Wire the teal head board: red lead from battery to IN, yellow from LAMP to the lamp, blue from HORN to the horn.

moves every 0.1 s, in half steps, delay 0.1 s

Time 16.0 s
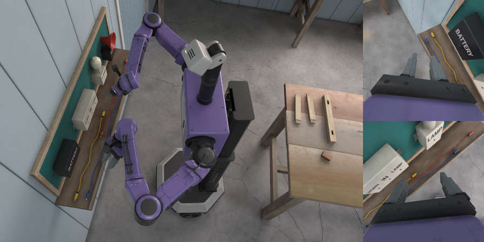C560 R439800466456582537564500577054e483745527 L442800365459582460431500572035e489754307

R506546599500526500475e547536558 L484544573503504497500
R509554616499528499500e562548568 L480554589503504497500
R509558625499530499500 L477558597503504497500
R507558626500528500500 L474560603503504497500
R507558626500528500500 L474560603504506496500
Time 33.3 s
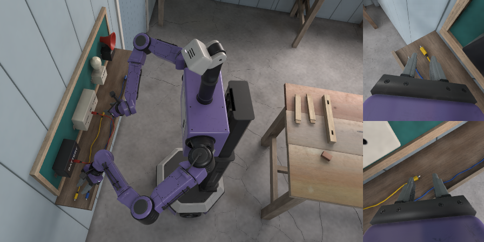C560 R423846464438569538552500585045e473769516 L406845347446571455436500577034e487780311

R485506493501508501500 L461522471
R483506491501510501500 L464524474
R482506493501510501500 L472526480
R482506493503510503500 L483526488
R482508493503510503500 L490522493
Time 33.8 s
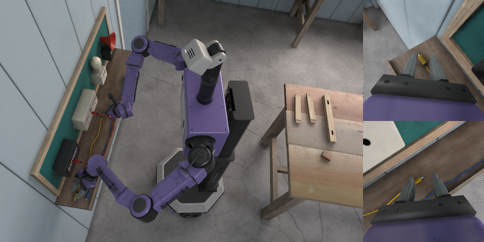C560 R419847462441568543558500581045e470770510 L399851342446571454436501577034e486782314

R480508491503510503500 L496514498
R482508493501510501500 L500506500501500501466
R482506493501510501500 L500502500
R485508493500508503500
R487510495501506501500e496516484
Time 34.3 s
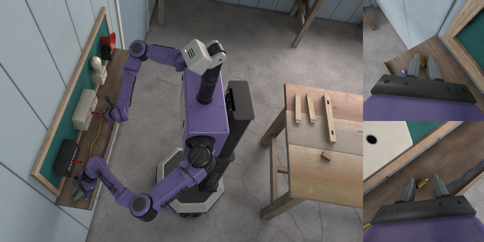C560 R416848461443566548564499577045e468772504 L398852342445571455436500577005e486783314

R489514497501504501500
R493514498500502500500
R494512500 L500504500
R497510500 L503504506
R497510500 L508502512
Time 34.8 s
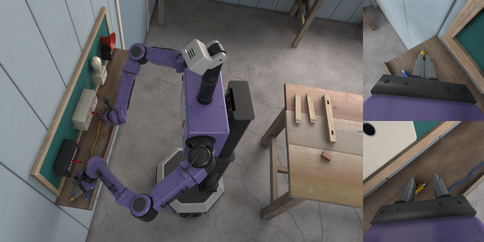C560 R414851460443566549565500576045e468774503 L398852342445570455436500577005e486784314

L510502516
R500508500 L511502517
hold
hold
hold
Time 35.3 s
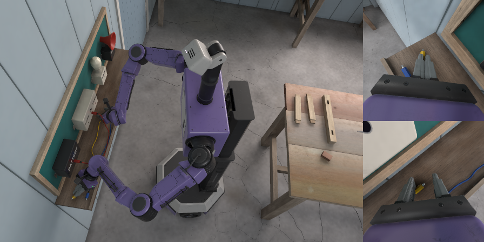C560 R413851460443566549565501576045e468774502 L400852344445570455436500577005e486783314

R503506500501500499460
R503506500500500497460
R500504500501500499475
R500502500
hold
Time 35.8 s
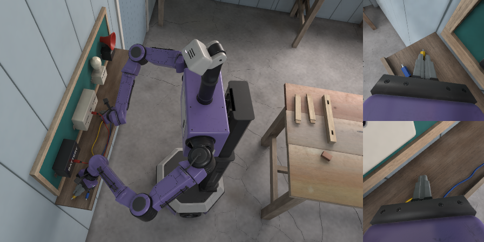C560 R413852460443566549566500576000e468774502 L400852344446570455436500577005e486783314

hold
hold
R500500500499498499540 L500502500500500500521
R497500497497492497540
R494500497494484494539
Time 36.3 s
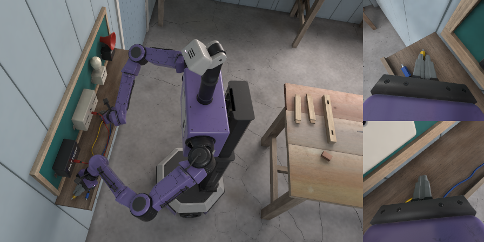C560 R414852460443566549565500576025e468774503 L400852344446571455436500577023e486784314

R503500500493478490500
R511500503492474488500
R512500489492474488500e515490539 L499498499
R503500475492476488500 L496500496
R499500473495482491500 L494502494
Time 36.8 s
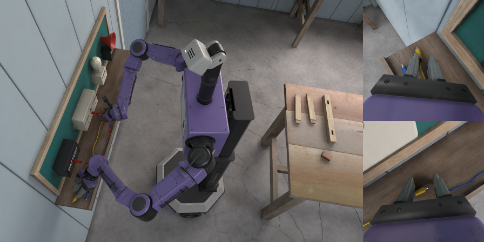C560 R415852459441572535551500586048e470772509 L400852344445570455436500577026e486783314

R503502483496488493500 L493502493
R512502492497494494500 L493502493
R518500496497498494500 L494502494
R523500498 L496502496
R523500501
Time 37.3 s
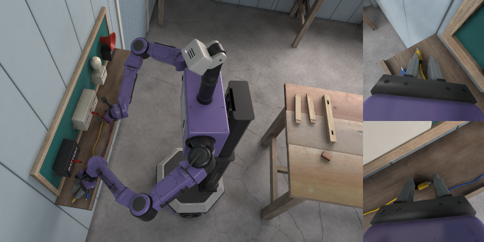C560 R416853456443576529545500589048e470771511 L398852343446570455436500577026e486784315

R523500503
R521500508
R521500510e507502513
R518500513e508506514
R515502510
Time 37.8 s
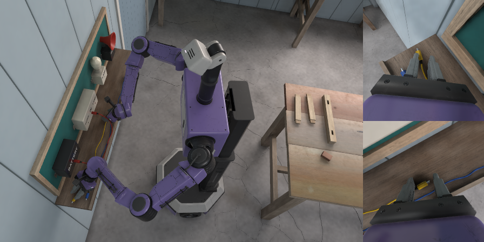C560 R421852457443577529545500589048e472771513 L398853342446571455436500577026e486784314

R510502507
R506502506
hold
hold
hold
